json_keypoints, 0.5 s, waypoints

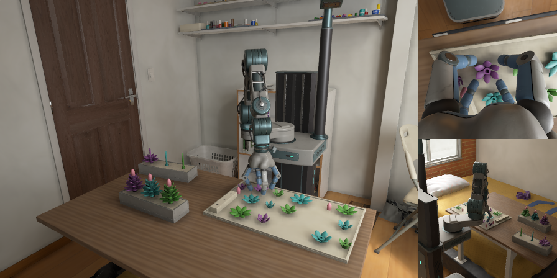R 416 62 33, -1 0 -100, 80 60 0, 66, tips 0 -42 157, 42 0 157, 0 43 157, -43 0 157. Base. Camera 1450 539 601, -78 -55 -30, -57 82 -4
{"arm": {"points": [417.0, 61.3, 153.3, 382.0, 36.0, 33.4, 450.7, 87.1, 33.2], "thumb": [0.0, -42.0, 157.1], "index": [42.3, 0.0, 157.2], "middle": [0.0, 42.6, 157.2], "ring": [-42.8, 0.0, 157.1]}, "base": [0.0, 0.0, 0.000]}

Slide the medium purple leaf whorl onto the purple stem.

{"arm": {"points": [417.0, 61.3, 153.5, 387.8, 40.3, 33.6, 445.0, 82.9, 33.4], "thumb": [0.0, -34.2, 157.1], "index": [34.9, 0.0, 157.2], "middle": [0.0, 35.2, 157.2], "ring": [-35.4, 0.0, 157.1]}}
